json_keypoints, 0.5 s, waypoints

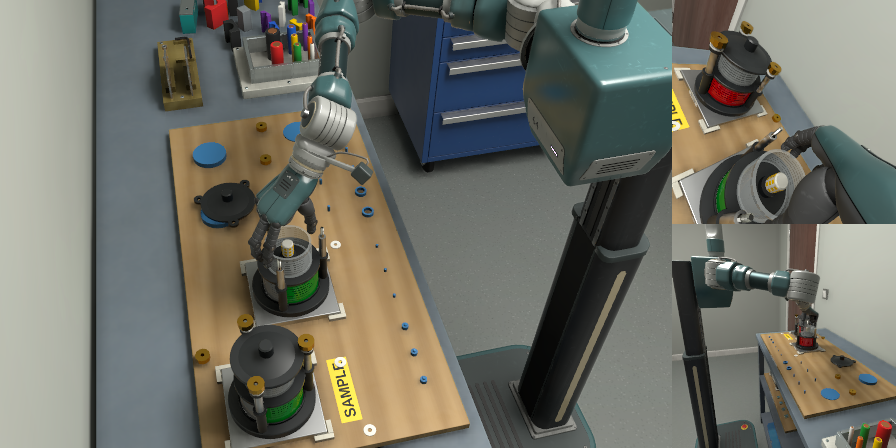R 521 -20 149, 1 -1 -100, 87 49 0, 88, tips 15 -4 124, 24 99 126, 6 99 125, -10 41 58, -22 41 52. Base. Camera 627 813 1088, -15 -67 -73, -97 22 0
{"arm": {"points": [520.1, -19.5, 269.2, 473.8, -46.8, 149.0, 568.2, 5.8, 149.3], "thumb": [14.8, -4.4, 124.3], "index": [24.0, 98.6, 125.7], "middle": [6.1, 98.5, 125.4], "ring": [-9.8, 41.3, 57.6], "little": [-22.2, 41.1, 52.4]}, "base": [0.0, 0.0, 0.000]}

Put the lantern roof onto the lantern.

{"arm": {"points": [520.7, -19.4, 282.3, 473.7, -47.1, 162.1, 569.4, 6.3, 162.4], "thumb": [14.9, -5.5, 124.3], "index": [23.9, 99.0, 125.7], "middle": [6.0, 99.8, 125.3], "ring": [-9.8, 40.1, 63.2], "little": [-21.7, 39.9, 57.9]}}
